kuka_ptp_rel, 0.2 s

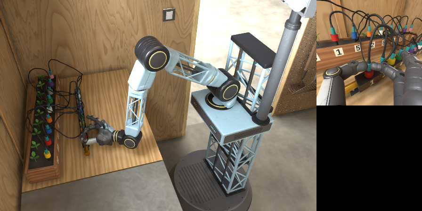R joints -5 50 1 122 43 -75 87, 795 -107 950, 80 -58 -15, -59 -80 -5, 4, tips 0 -15 157, 30 95 176, 0 12 160, -30 94 176. Torso joints 513. Base. Camera 822 1015 2073, -28 -70 -66, -93 36 2

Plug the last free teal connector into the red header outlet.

GRIP(0.0)
